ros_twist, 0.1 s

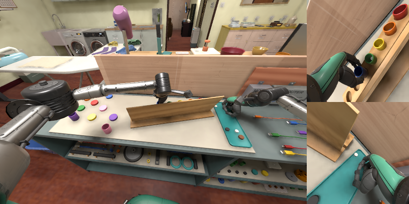R 609 -301 12, -8 -3 -100, 94 33 -9, 5, tips 18 32 106, 19 60 108, 6 45 63, -10 42 56, -22 41 51. L 564 74 73, 0 20 -98, -100 1 0, 31, tips 15 -23 124, 24 -69 126, 6 -70 125, -10 -43 56, -22 -42 51. Base. Head 12 34. Camera 159 18 464, 71 17 -68, 20 -98 -3

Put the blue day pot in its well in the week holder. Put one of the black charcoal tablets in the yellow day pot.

right_twist: {linear: {x: 0.000, y: 0.000, z: 0.000}, angular: {x: 0.00, y: 0.00, z: 0.00}}
right_gripper: {position: 0.000}
right_thumb: {thumb_x: 0.000, thumb_y: 0.000, thumb_z: 0.000}
right_index: {index_x: 0.000, index_y: 0.000, index_z: 0.000}
right_middle: {middle_x: 0.000, middle_y: 0.000, middle_z: 0.000}
right_ring: {ring_x: 0.000, ring_y: 0.000, ring_z: 0.000}
right_little: {little_x: 0.000, little_y: 0.000, little_z: 0.000}
left_twist: {linear: {x: -0.002, y: -0.014, z: -0.016}, angular: {x: -0.03, y: -0.01, z: 0.00}}
left_gripper: {position: 0.017}
left_thumb: {thumb_x: 0.000, thumb_y: 0.000, thumb_z: 0.000}
left_index: {index_x: 0.000, index_y: 0.000, index_z: 0.000}
left_middle: {middle_x: 0.000, middle_y: 0.000, middle_z: 0.000}
left_ring: {ring_x: 0.000, ring_y: 0.000, ring_z: 0.000}
left_little: {little_x: 0.000, little_y: 0.000, little_z: 0.000}
cmd_vel: {linear: {x: 0.000, y: 0.000}, angular: {z: 0.00}}
head: {pan: 0.00, tilt: 0.00}
